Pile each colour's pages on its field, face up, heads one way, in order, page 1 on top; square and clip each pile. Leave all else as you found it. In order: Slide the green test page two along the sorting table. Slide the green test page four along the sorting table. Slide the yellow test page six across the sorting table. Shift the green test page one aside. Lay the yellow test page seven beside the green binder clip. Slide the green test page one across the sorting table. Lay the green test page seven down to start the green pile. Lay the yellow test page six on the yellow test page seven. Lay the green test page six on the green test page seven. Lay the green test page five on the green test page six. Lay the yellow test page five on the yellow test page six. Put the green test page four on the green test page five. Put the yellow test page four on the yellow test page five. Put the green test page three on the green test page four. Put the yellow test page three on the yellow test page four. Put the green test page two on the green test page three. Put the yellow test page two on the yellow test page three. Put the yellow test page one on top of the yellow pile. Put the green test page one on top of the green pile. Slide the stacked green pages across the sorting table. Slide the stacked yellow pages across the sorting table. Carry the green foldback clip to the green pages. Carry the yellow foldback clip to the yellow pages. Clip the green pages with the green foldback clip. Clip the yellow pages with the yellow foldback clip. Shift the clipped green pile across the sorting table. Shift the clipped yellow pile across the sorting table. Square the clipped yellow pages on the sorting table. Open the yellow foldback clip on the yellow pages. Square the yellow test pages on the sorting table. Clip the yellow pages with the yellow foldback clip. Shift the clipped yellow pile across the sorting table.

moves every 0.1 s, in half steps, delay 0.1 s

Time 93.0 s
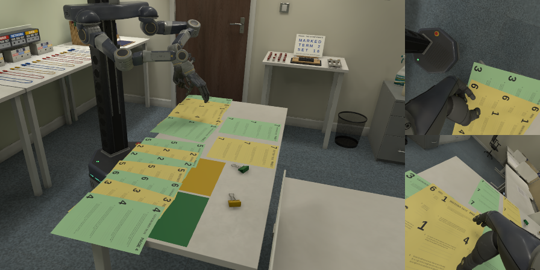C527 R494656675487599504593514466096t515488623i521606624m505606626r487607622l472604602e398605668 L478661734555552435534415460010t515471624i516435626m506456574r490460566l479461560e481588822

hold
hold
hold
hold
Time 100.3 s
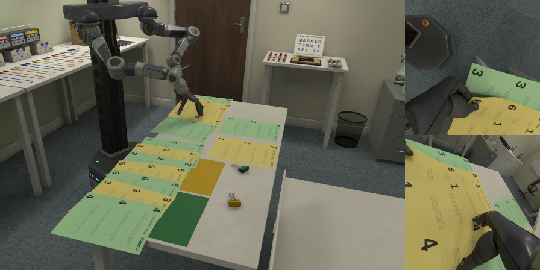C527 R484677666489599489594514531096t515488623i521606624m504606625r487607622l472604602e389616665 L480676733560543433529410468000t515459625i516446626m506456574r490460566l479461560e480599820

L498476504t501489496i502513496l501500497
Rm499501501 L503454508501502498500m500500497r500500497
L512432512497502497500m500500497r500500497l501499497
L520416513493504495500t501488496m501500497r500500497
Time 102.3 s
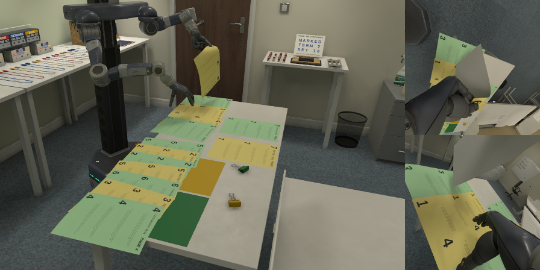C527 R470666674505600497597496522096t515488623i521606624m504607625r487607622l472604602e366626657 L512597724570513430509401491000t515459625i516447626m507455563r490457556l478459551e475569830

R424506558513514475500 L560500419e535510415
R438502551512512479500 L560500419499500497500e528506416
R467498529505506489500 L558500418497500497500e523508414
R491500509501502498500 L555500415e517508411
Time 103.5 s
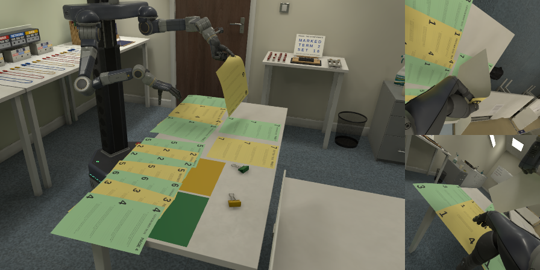C527 R454668687524597505596475509096t515488623i521606624m504607625r487607622l472604602e342644671 L538597665572509431506400493000t515459625i516447626m507455563r490457556l478459551e482574769

hold
hold
hold
R498500499
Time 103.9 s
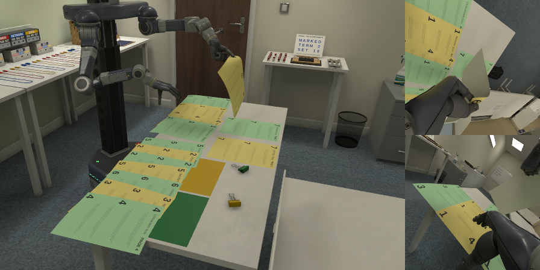C527 R454667687524597505596475509096t515488623i521606624m504607625r487607622l472604602e342644671 L538597664572508431506400494000t515459625i516447626m507455563r490457556l478459551e482574768

R498500499
R500500500
hold
hold
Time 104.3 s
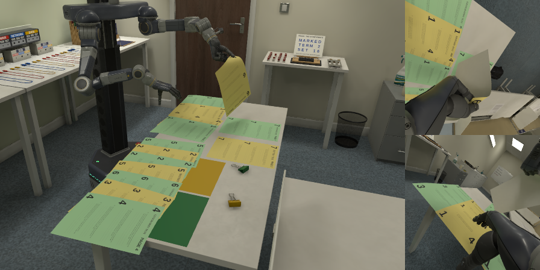C527 R455668687524597505596475509096t515488623i521606624m504607625r487607622l472604602e342644671 L538597663572508431506400494000t515459625i516447626m507455563r490457556l478459551e482574768

hold
hold
hold
hold
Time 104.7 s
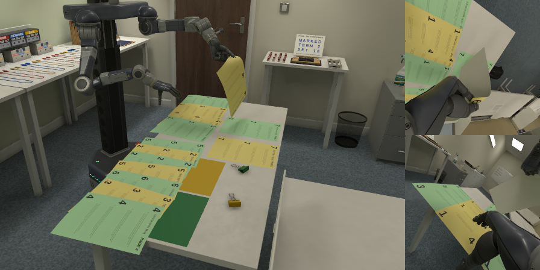C527 R455668687524597505596475509096t515488623i521606624m504607625r487607622l472604602e342644671 L538597663572508431506400494000t515459625i516447626m507455563r490457556l478459551e482574768

hold
hold
hold
hold
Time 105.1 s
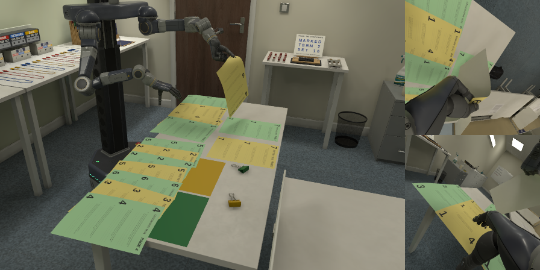C527 R455668687524597505596475509096t515488623i521606624m504607625r487607622l472604602e342644671 L538597663572508431506400494000t515459625i516447626m507455563r490457556l478459551e482574768

hold
Rt520512502i501507497m500503500r500501500
Rt550541495i503520489m500517497r499509497l499502499
Rt559571477i504528482m501533488r498516493l495508495
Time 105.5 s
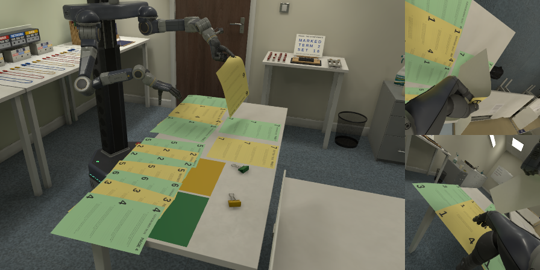C527 R455668687524597505596475509096t519490624i521607624m504607625r487607622l472604602e342644671 L538597663572508431506400494000t515459625i516447626m507455563r490457556l478459551e482574768

Rt535589458i505531475m501534485r496530483l491514489
Rt497578456i503522481m501527483r496523485l490515486
Rt479549471i502512488m500515488r497520484l493510490
Rt480521488i501505494m500508492r498510490
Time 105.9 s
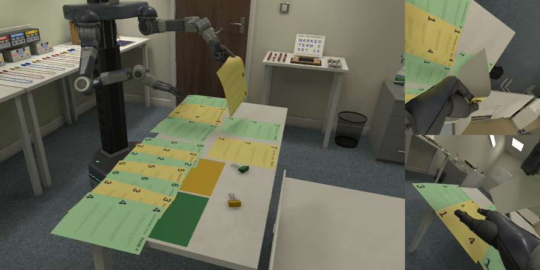C527 R455668687524597505596475509046t577581587i526638604m504645610r484635607l464617593e342644671 L538597663572508431506400494000t515459625i516447626m507455563r490457556l478459551e482574768

Rt489508496i501504495l498503496
Rt494503500i499500500m500498502r501497503l501499501
Ri499500500r501495505l503493507
Rm500497503l503494506
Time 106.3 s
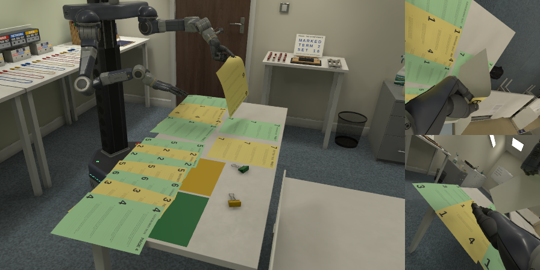C527 R455668687524597505596475509029t557603575i526641600m504653603r482644599l461620589e342644671 L538597663572508431506400494000t515459625i516447626m507455563r490457556l478459551e482574768

hold
Ri500501499
hold
Ri500500499
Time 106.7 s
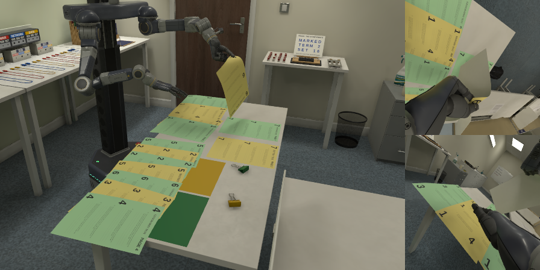C527 R455668687524597505596475509026t555603576i525639602m504649606r483640603l464613596e342644671 L538597663572508431506400494000t515459625i516447626m507455563r490457556l478459551e482574768

Ri500499500
hold
Ri501503497
hold
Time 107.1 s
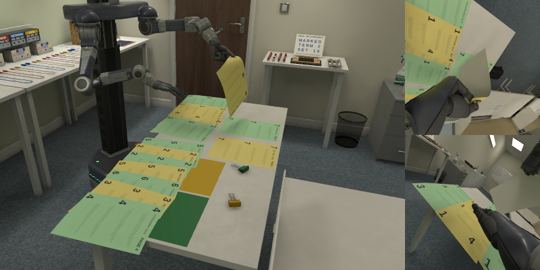C527 R455668687524597505596475509024t555603576i525636605m504649606r483640603l464613596e342644671 L538597663572508431506400494000t515459625i516447626m507455563r490457556l478459551e482574768

hold
Ri500500499 B501499500
Ri500499501l500501499 B505497500
R497498501i500499501 B511492500
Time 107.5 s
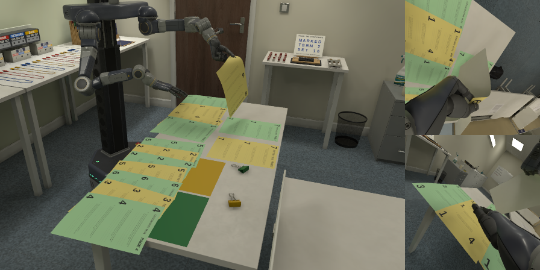C527 R455668687524597505596475509026t555603576i526639602m504649606r483640603l464613596e342644670 L538597663572508431506400494000t515459625i516447626m507455563r490457556l478459551e482574768

B518487500
B525483500
B531480500
B536476500
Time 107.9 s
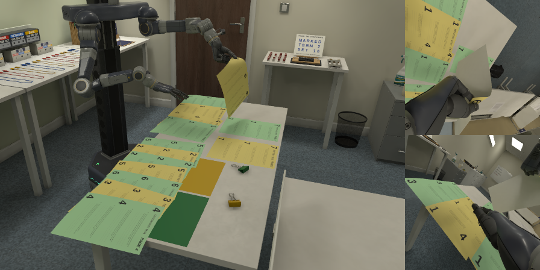C527 R457668676524597505596475509026t555603576i526639602m504649606r483640603l464612597e345644662 L541597653572508431506400494000t515459625i516447626m507455563r490457556l478459551e484574758

B540472500
B545469500
B549467500
R498500499 B551465500
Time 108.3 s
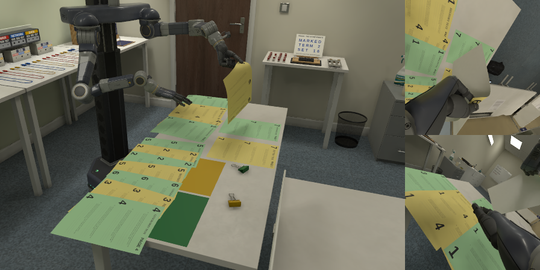C527 R463667655524597505596475509026t555603576i526639603m504649606r483640603l464612597e350644641 L546597631572508431506400494000t515459625i516447626m507455563r490457556l478459551e490574738

B553463500
B555462500
B555462500
B555463500
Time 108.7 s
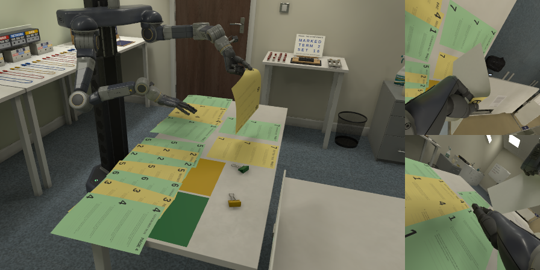C527 R470668626524597505596475509026t555603576i526639603m504649606r483640603l464612596e357644613 L554597602572508431506400494000t515459625i516447626m507455563r490457556l478459551e497574710

B554463501
B552464501
B549466500
B546469500
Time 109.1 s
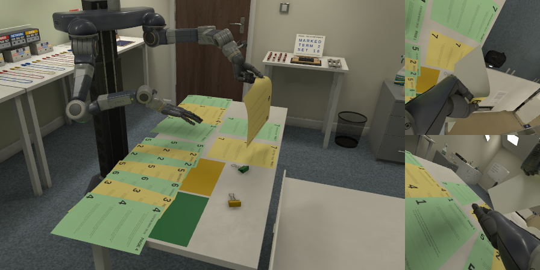C527 R478668598524597505596475509026t555603576i526639603m504649606r483640603l464613596e364644585 L561598574572509431506400494000t515459625i516447626m507455563r490457556l478459551e504574682

B542472500
B537475500
B532478500
B526482500
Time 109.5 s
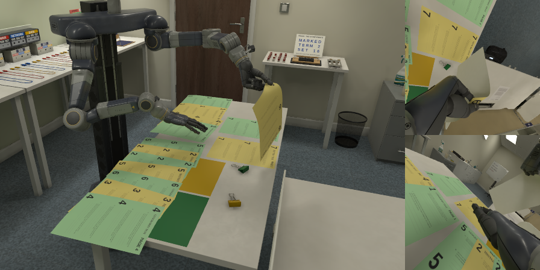C527 R483668577524597505596475509026t555603576i526639603m504649606r483640603l464613596e370644563 L567598553572509431506400494000t515459625i516447626m507455563r490457556l478459551e510574660

B520486500
B514490500
B507495500
hold
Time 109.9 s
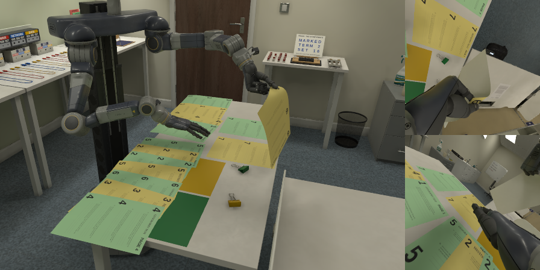C527 R486668567524597505596475509026t555603576i526639603m504649606r483640603l464613596e373644551 L569597543572509431506400494000t515459625i516447626m507455563r490457556l478459551e513574649

hold
hold
hold
R516530503
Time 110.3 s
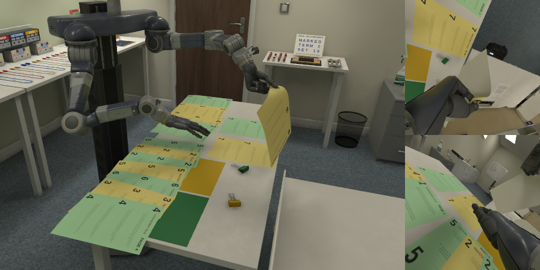C527 R485667568524597505596475509026t555603576i526639603m504649606r483640603l464613596e373644551 L569597544572508431506400494000t515459625i516447626m507455563r490457556l478459551e513574648

R530560511497500501500
R534570517496500500500
R532566516496500498500 L497500507
R525556513 L487518525
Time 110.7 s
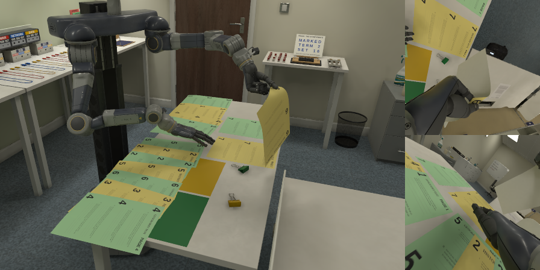C527 R492680570524597504597476510026t555603576i526639603m504650606r483640603l464613596e377645553 L569598544572508431506400494000t515459625i516447626m507455563r490457556l478459551e513574648

R516544507498500499500 L475540541
R508534506 L467552551501500503500
R501522503 L461556555
R497510501 L455556557503500503500
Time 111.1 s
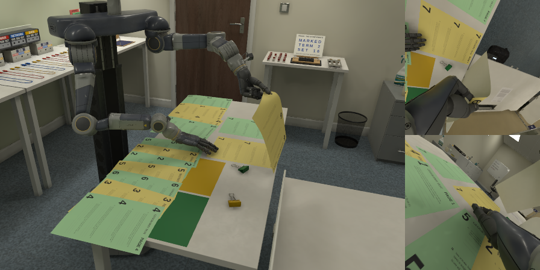C527 R495690572524597503597476510026t555603576i526639603m504650606r483640603l464613596e381646555 L563607553572510431507400493000t515459625i516447626m507455563r490457556l478459551e516577657

L453558558505500504500e507516553
Re503496493 L451558557506500507500e505514548
L451558557506500507500e504518545
L452556560507500505500
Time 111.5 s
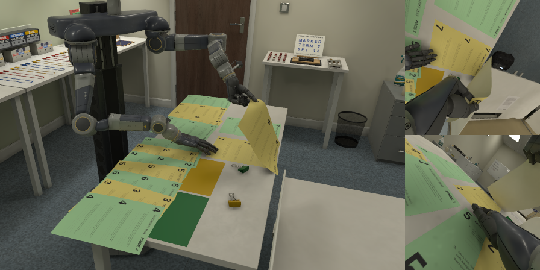C527 R495690572524597502596476510026t555603576i526639603m504650606r483640603l464613596e380647555 L553620566571515431511401490000t515459625i516447626m507455563r490457556l478459551e517581670

L452556560507500505500
L451558557506500507500
L452562555506500507500
L455566552507500505500
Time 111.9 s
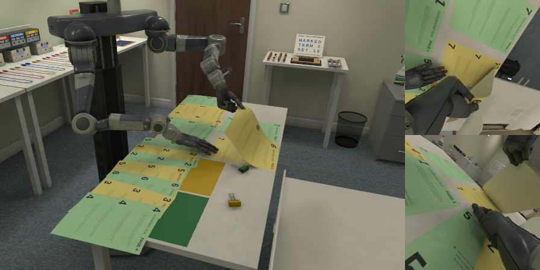C527 R495690572524597502596476510026t555603576i526639603m504650605r483640603l464613596e381646555 L542634579570521432515402486000t515460625i516448626m507455563r490457556l478459551e517586680

L458568549507500505500
L463570545506500507500
L465570539508500508500
L469568535508500508500
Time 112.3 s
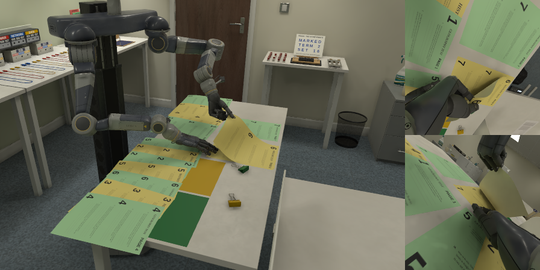C527 R495690572524597502596476510026t555603576i526639603m504650605r483640603l464613596e381646555 L534650589569527433520404481000t515460625i516448626m507455563r490457556l478459551e515593688

L474568530508498508500
L477566527509498509500
L479562523509500509500
L483552519506500507500
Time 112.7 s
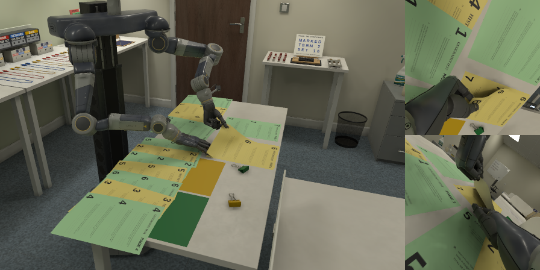C527 R495690572524597502596476510026t555603576i526639603m504650605r483640603l464613596e381646555 L528665596568535435525406475000t515460625i516448626m507455563r490457556l478459551e513600691

L488542512503500503500
L493536510
L491532509502500501500
L493518506
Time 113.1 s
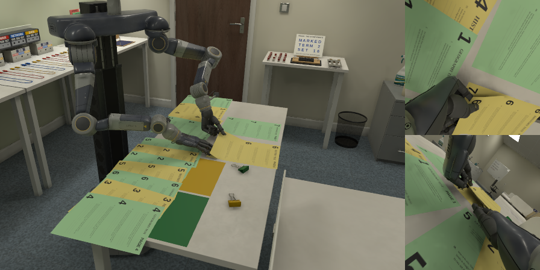C527 R495690572524597502596476510026t555603576i526639603m504650605r483640603l464613596e381646555 L526675598567538436527408474000t515460625i516448626m507455563r490457556l478459551e512605691

hold
hold
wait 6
R498500499
R499500497
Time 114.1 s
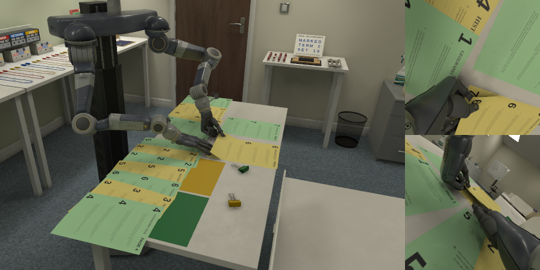C527 R495690572524597502596476510026t555603576i526639603m504650605r483640603l464613596e381646555 L526676599566539436528408473000t515460625i516448626m507455563r490457556l478459551e511606691

hold
hold
hold
L500500504500508500500
L500500509500514500500
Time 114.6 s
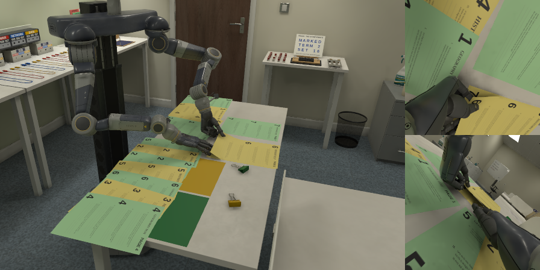C527 R495690571524597502596475510026t555603576i526639602m505650605r483640603l464613596e381646555 L526676599566539436528408473000t515460625i516448626m507455563r490457556l478459551e511606691

L499498508
hold
hold
hold
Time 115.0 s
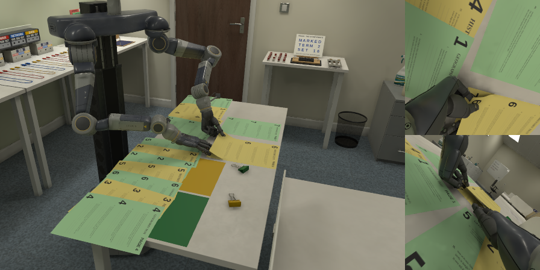C527 R495690571524597502596475510026t555603576i526639602m504650605r483640603l464613596e381646555 L526676600562539432526408471000t515460625i516448626m507455563r490457556l478459551e511604694

hold
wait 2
L495500502500496500500
L492498503500492500500
hold
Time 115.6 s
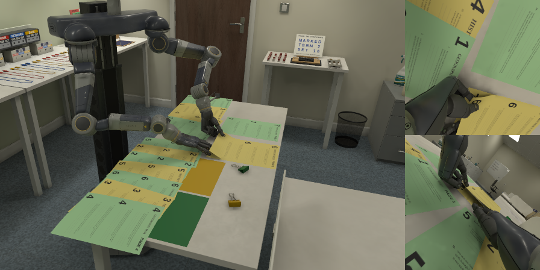C527 R495690571524597502596475510026t555603576i526639602m504650605r483640603l464613596e381646555 L525677600564539433527408472000t515460625i516448626m507455563r490457556l478459551e511605694

hold
L497500501
hold
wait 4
L501498503500506500500
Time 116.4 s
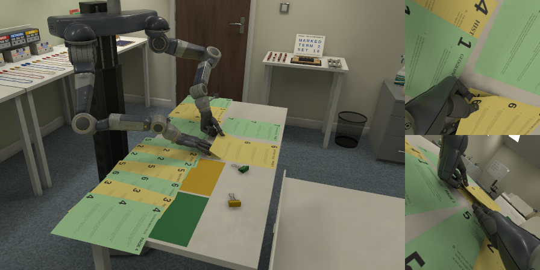C527 R495690571524597502596475510026t555603576i526639602m504650605r483640603l464613596e381646555 L525676600565539434527408472000t515460625i516448626m507455563r490457556l478459551e511606694

L503498503500510500500
L501498503500508500500
hold
hold
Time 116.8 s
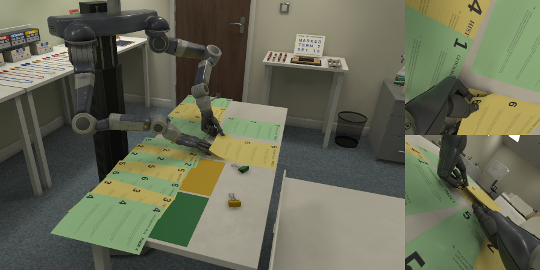C527 R495690571524597502596475510026t555603576i526639602m504650605r483640603l464613596e381646555 L525676601561539431526408471000t515460625i516448626m507455563r490457556l478459551e511604695

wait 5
L498500499
L499500497
hold
hold
hold
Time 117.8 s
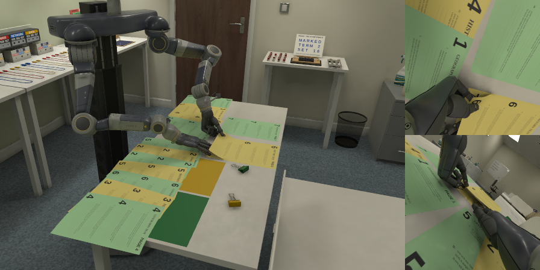C527 R495690571524597502596475510026t555603576i526639602m504650605r483640603l464613596e381646555 L526677600561539431526408471000t515460625i516448626m507455563r490457556l478459551e511604695

L496500500500496500500
L496500500500492500500
hold
L498498499
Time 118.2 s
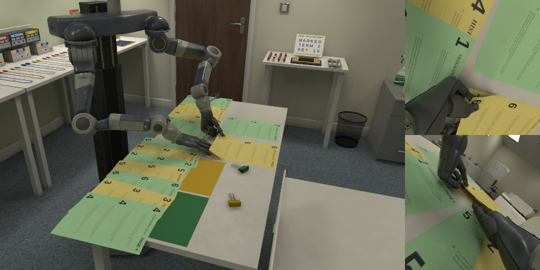C527 R495690571524597502596475510026t555603576i526639602m504650605r483640603l464613596e381646555 L525677600563539433527408472000t515460625i516448626m507455563r490457556l478459551e511605694

hold
hold
R497490501
R493484501
R473486497 L497498501
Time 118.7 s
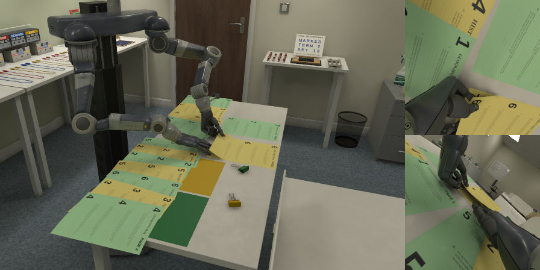C527 R495690571524597502596476510026t555603576i526639602m504650606r483640603l464613596e381646555 L525677600563539433527408472000t515460625i516448626m507455563r490457556l478459551e511605694

R450492495
R442492494
R447484496
R467454496
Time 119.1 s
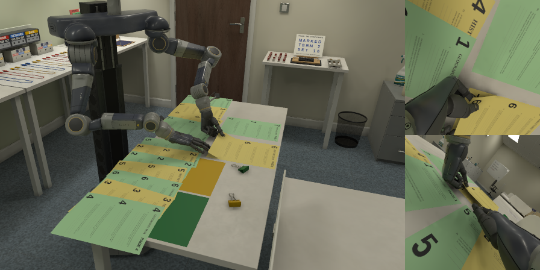C527 R487687570525597502596475510026t555603576i526639602m504650606r483640603l464613596e372648558 L525677600563539433527408472000t515460625i516448626m507455563r490457556l478459551e511605694

R493426497499500502500
R525426489500508509500e551474453
R553440484502514514500e588462440
R577452479503520519500e613448443
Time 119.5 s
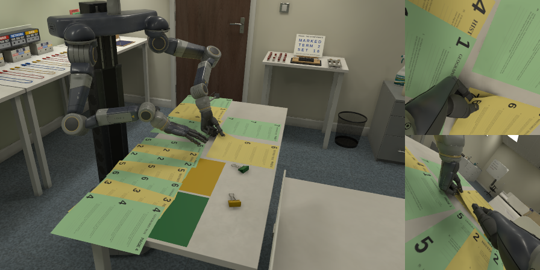C527 R485675569522598502597478508026t555603576i526639603m504650606r483640603l464613596e373646555 L525676600563539433527408472000t515460625i516448626m507455563r490457556l478459551e511605694

R589460476502522521500e627438456
R595462474501522518500e628430473
R595464474501524518500e624426491
R595466474503524519500e621420508
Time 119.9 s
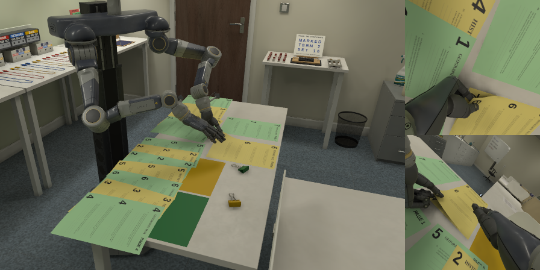C527 R504666563507600501599493492026t555603576i526639603m504650606r483640603l464613596e399633545 L525677600563539433527408472000t515460625i516448626m507455563r490457556l478459551e511605694

R593468473503522519500
R580472477502520516500
R566476479501518513500
R555480479500514511500
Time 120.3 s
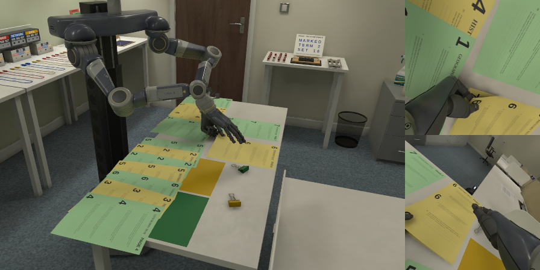C527 R524659558492600504596508475026t555603576i526639603m504650606r483640603l464613596e425615550 L525677600563539433527408472000t515460625i516448626m507455563r490457556l478459551e511605694

R532488486499508506500
hold
hold
hold
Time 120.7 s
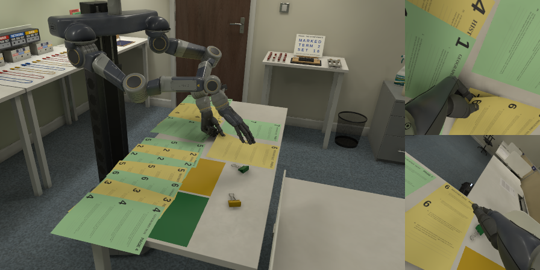C527 R532656556486599505594515468026t555603576i526639603m504650606r483640603l464613596e435606558 L526677600563539433527408472000t515460625i516448626m507455563r490457556l478459551e511605694

hold
hold
hold
R495500498
hold
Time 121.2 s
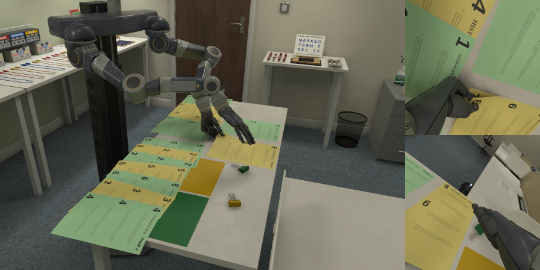C527 R531656555487599504594514468026t555603576i526639603m504650606r483640603l464613596e435606557 L525677600563539433527408472000t515460625i516448626m507455563r490457556l478459551e511605694

hold
hold
hold
Rt511492504i499495504m500498502
Rt522466521i497485512m500488509r501495504
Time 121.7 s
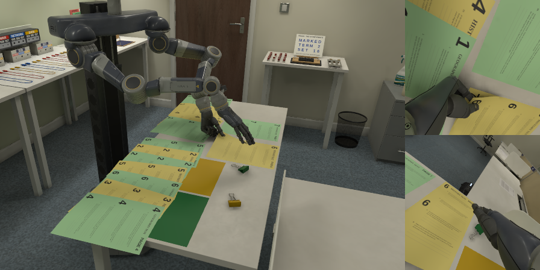C527 R531656555487599504594514468026t555603576i526639603m504650606r483640603l464613596e434606557 L525677600563539433527408472000t515460625i516448626m507455563r490457556l478459551e511605694

Rt512435539i496479516m500474516r502485511l502498502
Rt477412544i496473517m500464516r503476515l505495504
Rt446415529m499472511r503481511l507494505
Rm499482504r502483508l506494504
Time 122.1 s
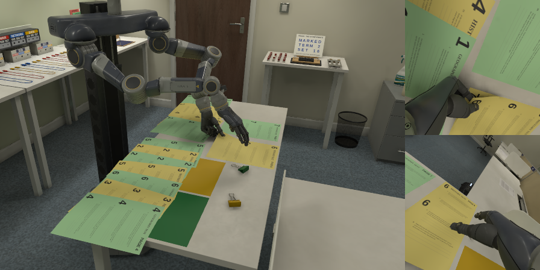C527 R531656555487599504594514468071t561530620i522613621m504618623r486621616l468610599e434606557 L525677600563539433527408472000t515460625i516448626m507455563r490457556l478459551e511605694

Rt467471499r501489504l503496503
Rt486489497
hold
R485496495l501500500
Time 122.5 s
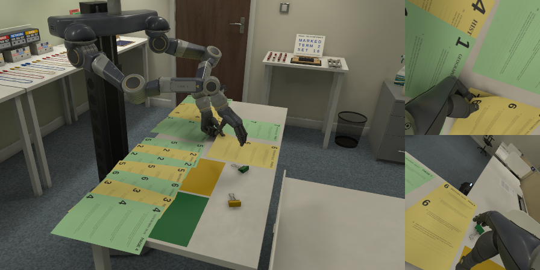C527 R531656555487599504594514468096t517488623i521606624m504607625r487607621l471604602e434606557 L525677600563539433527408472000t515460625i516448626m507455563r490457556l478459551e511605694

R451492478500498500500t499500500
R419490460500496500500
R407490454500494500500e422536435
R407488454500492500500
